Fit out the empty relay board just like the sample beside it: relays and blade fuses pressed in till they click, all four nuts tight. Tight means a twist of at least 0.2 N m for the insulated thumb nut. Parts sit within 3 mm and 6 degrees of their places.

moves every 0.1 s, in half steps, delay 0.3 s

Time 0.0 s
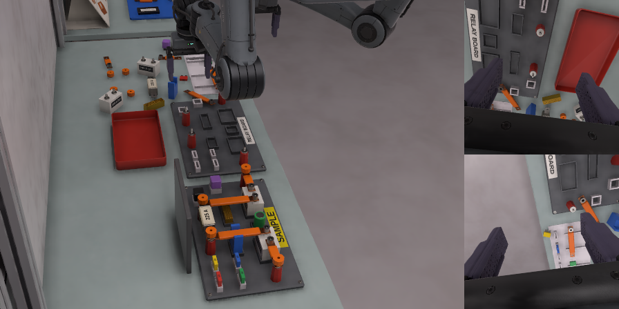C538 R527698654500600500402500478094e600663605 L478711609500600500402500478094e511660525

hold
R498498501
R491494508506496501500
R481486518514488504500
R469476528521482506500
R454464535528474508500
R439454542536466509500
R428444541542460510500
R417436534546452512500
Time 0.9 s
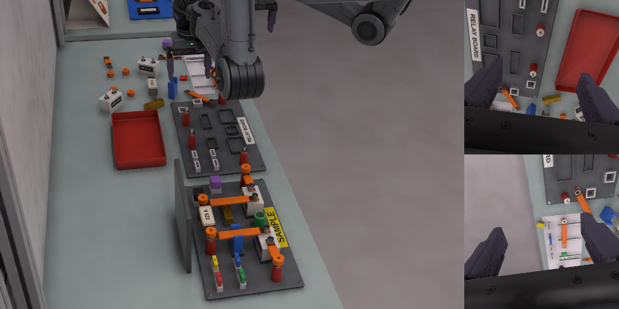C538 R523695658497600509404500470094e600662609 L478711609500600500402500478094e511660525

R411432524550444511500
R408432511550438508500
R407438494551432505500e501456574
R413450476551426502500e505448579
R430470462546424496500e507444577
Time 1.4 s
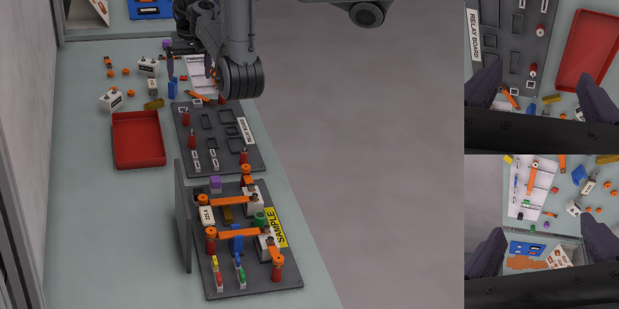C538 R502680668477587543424512436094e600656624 L477711609500600500402500478094e511660525

R445492449542422489500e507438575
R466516445537420482500e509432570
R493538444529420476500e512426568
R522560448520422471500e515422563
R554576458511428463500e514420555
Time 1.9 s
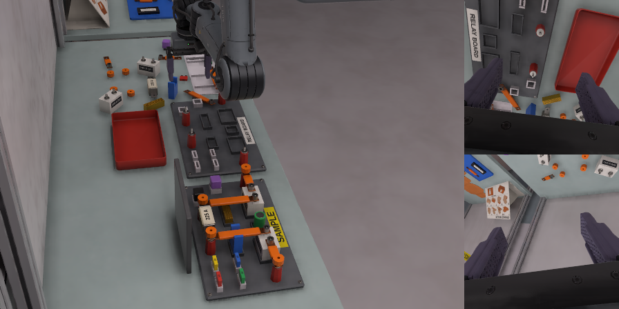C538 R480669659442565549488552415094e600637649 L477711609500600500402500478094e511660525

R589584476504436455500e515418550
R614580494499446449500e513418544
R634570512495458447500e512420537
R641554524494468448500e514424530
R643538533494478448500e511432522
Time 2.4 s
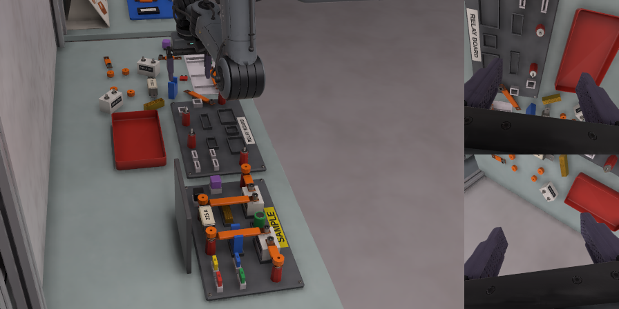C538 R490686649440578520552557436094e603619661 L477711609500600500402500478094e511660525

R636522536493486454500e508440516
R620510533493492459500e509444514
R602502530495496465500e505456509
R576496523496498473500e504470505
R550496513496500483500e503478503
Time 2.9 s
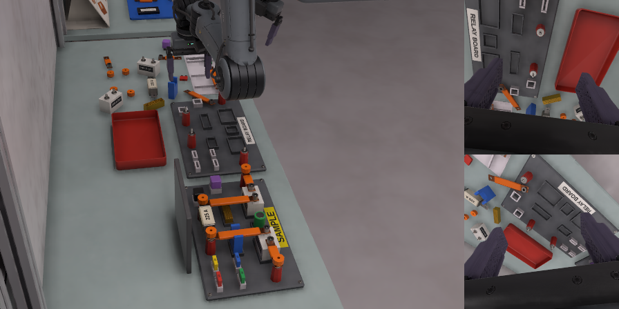C538 R527699655479598504586521453094e607600669 L477711609500600500402500478094e511660525

R525498505498500491500
R508500501
hold
hold
hold
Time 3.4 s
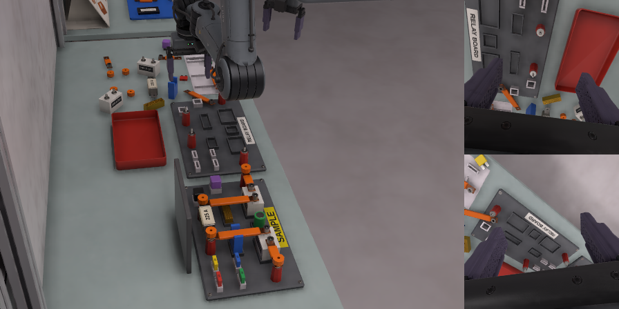C538 R546699661499600500589501455094e609592670 L478711609500600500402500478094e511660525

L463490512504496507500
L427480524508494516500
L406472531511492522500
L404468532512490524500
L403460530513490523500
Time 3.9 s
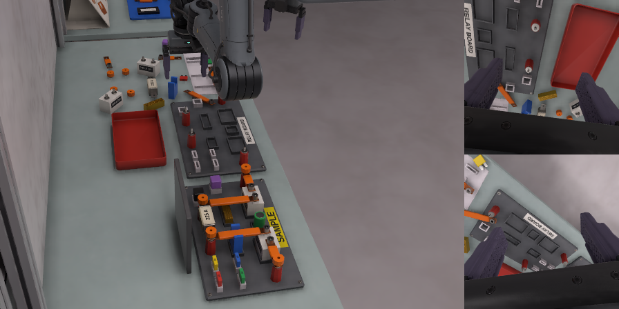C538 R546698661500600500589500455094e609592670 L470709611494600503403495476094e508661527

L403456530513492523500
L406452531513492523500
L408446529513490523500
L411442527513490523500
L414440524513492523500
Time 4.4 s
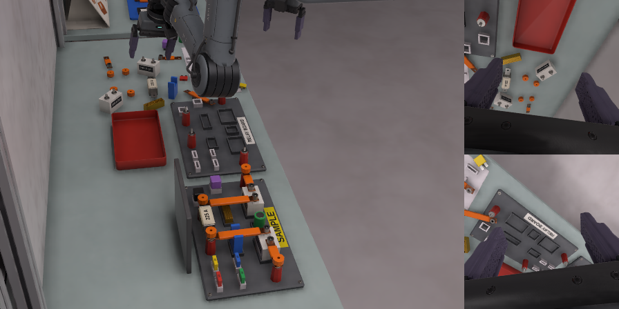C538 R546699661500600500589500455094e609592670 L443697620472595513409478466094e495663532

L426444520512492518500
L440454515510494515500
L466474509
L491492502503498503500
L502500499
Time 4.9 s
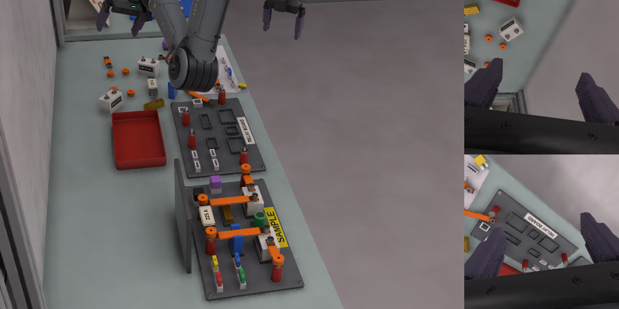C538 R546698661500600500589500455094e609592670 L423683625455587520416467456094e485663536

hold
hold
B500499503
L500500500 B501498508
B501497514
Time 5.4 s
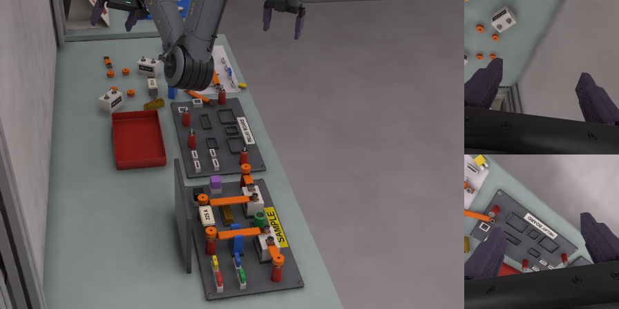C538 R546698661500600500589500455094e609592670 L420681626453586521418466455094e482662537

B502495520
B503494526
B503492531
B503491536
B504490542
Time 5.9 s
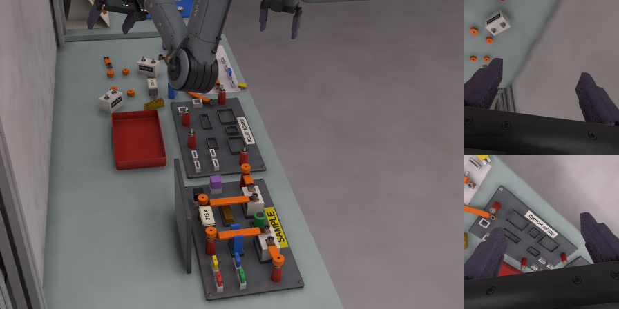C538 R542699661500600500591500459094e606592673 L419681620452586519420466451094e485662534

B505489547
B505488552
B506487556
B506485560
B507484564
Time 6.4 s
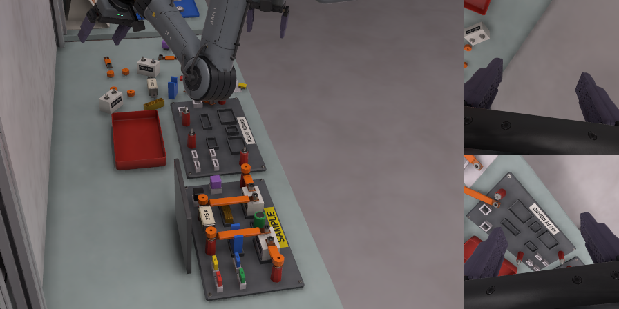C538 R532698660500600500597500474094e594592681 L417681600449586511429466439094e495662526

B507484568
B507484571
B508483574
B508481577
B508481579
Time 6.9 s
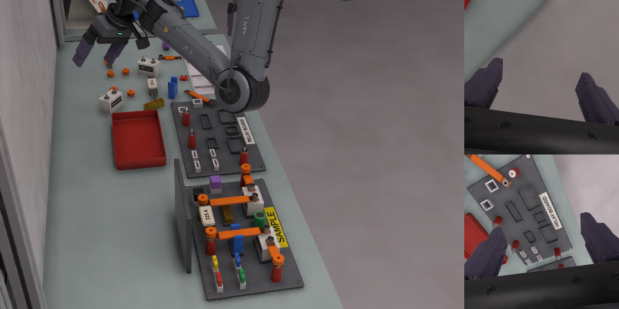C538 R517698655500600500600500498094e572592690 L420681569448586499446466423094e512662517

B509481581
B509481583
B509480584
B509480584
B509480584
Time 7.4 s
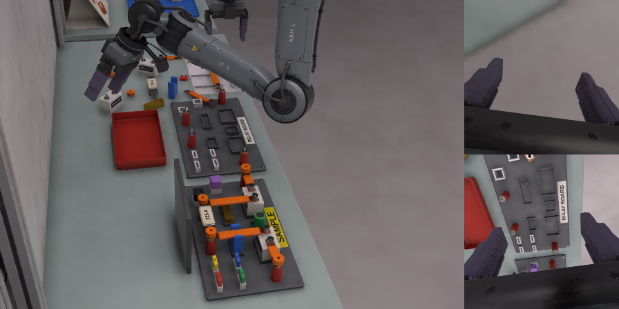C538 R501699643500600500596500529094e543592694 L433681532451586483471466411094e537662510

B509480584
B509480583
B509481582
B509481581
B508481580
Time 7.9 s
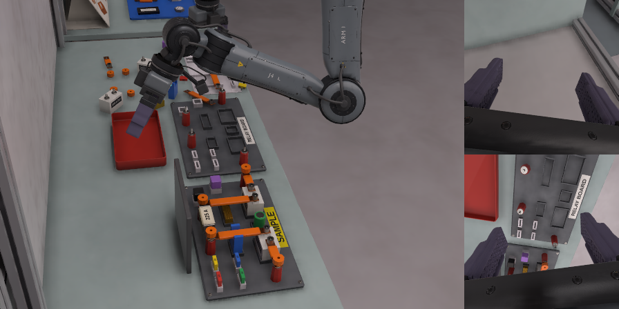C538 R488699627500600500582500558094e512592688 L460681500459586469501466406094e565662513

B508482578
B508483575
B508483571
B507483568
B506484565
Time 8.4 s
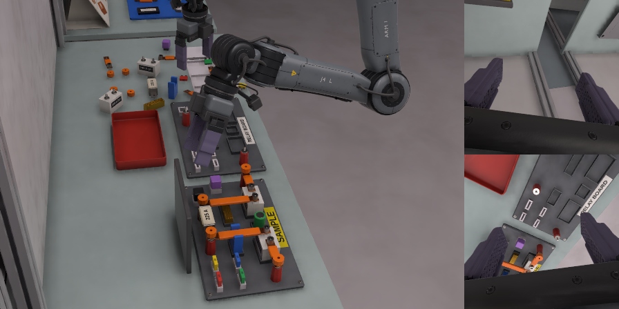C538 R480699606500600500558500581094e480592670 L496681477471586457532466412094e593662525

B506486561
B506487557
B506488552
B505489547
B504490543
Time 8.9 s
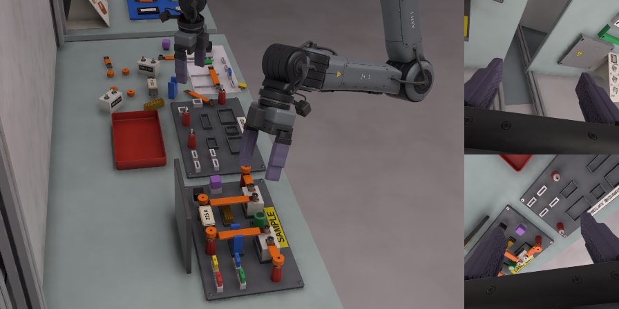C538 R480699592500600500539500592094e467592655 L523681469482586452551466421094e606662536

B503491538
B503492532
B503493526
B502495521
B501496515
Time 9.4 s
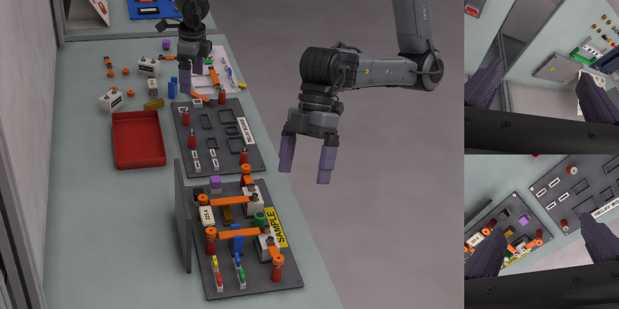C538 R481699581500600500523500597094e457592640 L545681467490586449563466431094e616662548

B501498509
hold
hold
hold
hold
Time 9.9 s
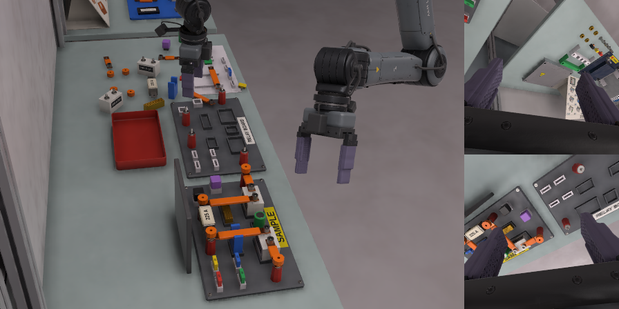C538 R482699577500600500517500599094e454592634 L552681467493586449568466435094e619662553

hold
R487508531500524500460
R470516564500548500460
R461524585500560500460
R461530589500568500500
R462532591500570500460e479518593
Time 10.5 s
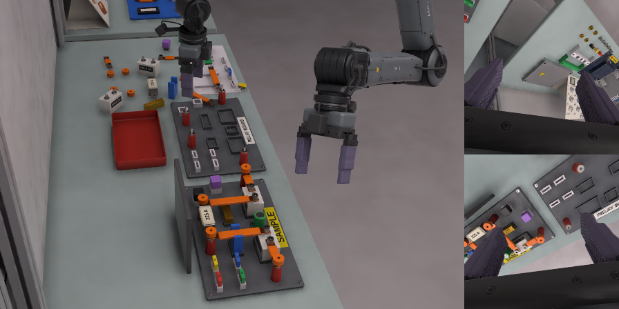C538 R481699579500600500524500597094e453593637 L552681467493585449568466435094e619662553

R459532590500570500466
R458532588500570500500
R461534589501568497500
R459534590499568498500
R459534590500570500500e509512591
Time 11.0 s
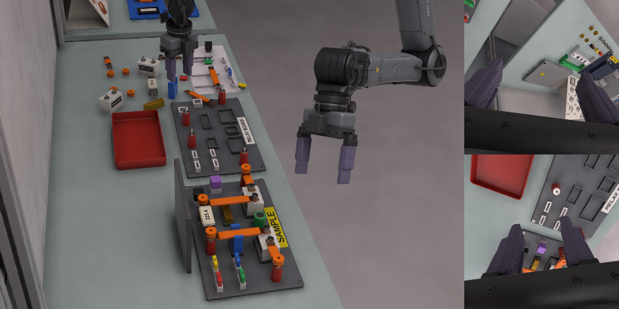C538 R470707603499600499577501564040e447599662 L552681467493586449568466435094e619663553

R461534589500570500500e514508583
R458534588500570500500
R458534593500568500500
R459532590500568500500
R459530590500570500500
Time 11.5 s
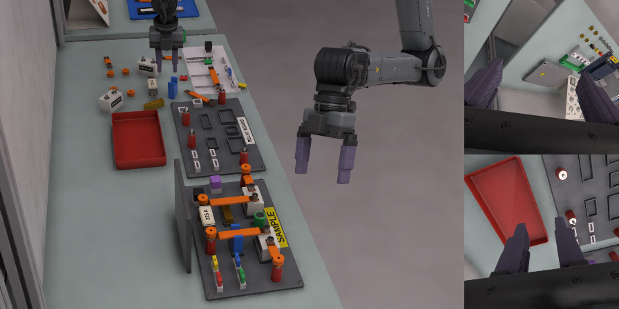C538 R459716628500600500600500502035e449603688 L552681467493586449568466435094e619662553

R460528588500568500500e524498559
R465520579501558502500
R471512561501546502500
R484506535500526500500
R494502511500508500500
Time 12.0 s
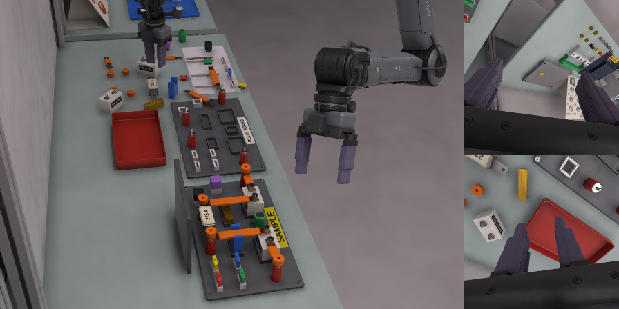C538 R448725653500600500580500440035e456605708 L552681467493586449568466435094e619662553

hold
R502500499
hold
hold
R500502500 L500504500
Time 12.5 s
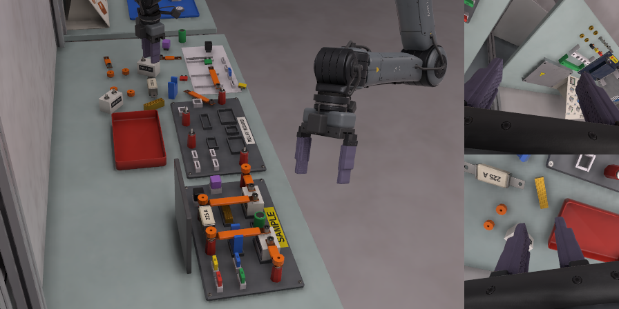C538 R444727662500600500565500424035e458605713 L552681467493586449568466435094e619662553

R500512500e499510498 L500512500e500512500
R500526500e499526498 L500526500e500528500
R502538499e500538500 L500538500e500540500
R500548500e499544498 L500546500e501542502
R500552500e500548496 L500552500e502542504
R500546500e499546498 L500548500e502542504
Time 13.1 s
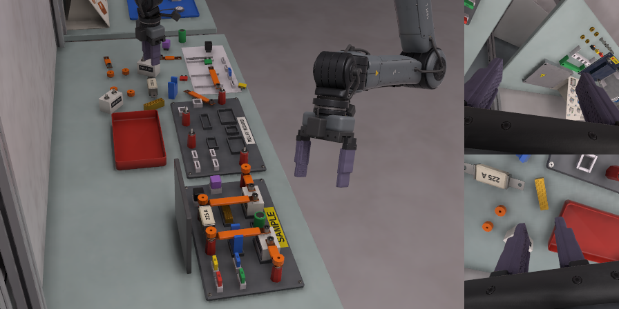C538 R444731662500600500565500424035e458610713 L552686467493586449568466435094e619668553

R500540500e500542500 L500542500e500542500
R498540501e500540500 L500540500e500542500
R498540501e500540500 L500540500e500542500
R500542500e500542500 L500542500e500542500
R500540500e501542502 L500540500e500542500
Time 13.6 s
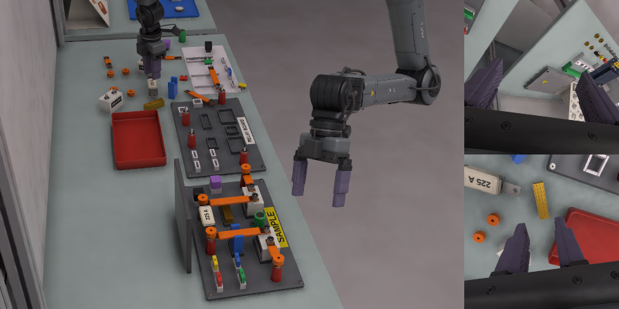C538 R444744662500600500565500424035e458622712 L552699467493586449568466435094e619679553

R500540500e501542502 L500540500e500542500
R500540500e500540500 L500540500e500542500
R500542500e500542500 L500542500e500542500
R500538500e501540502 L500538500e499540498
R500528500e500532506 L500528500e500538496
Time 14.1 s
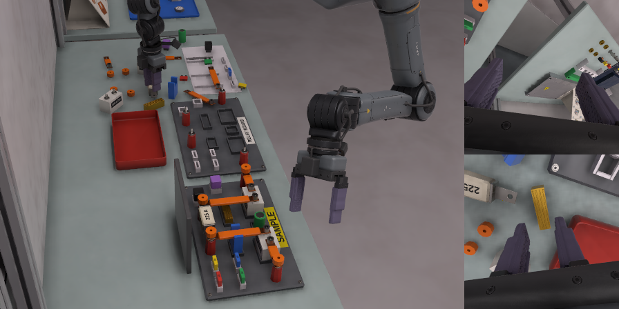C538 R444754662500600500565500424035e458631712 L552709467493586449568466435094e619688553

R500512500 L500512500e500524496
hold
hold
hold
hold
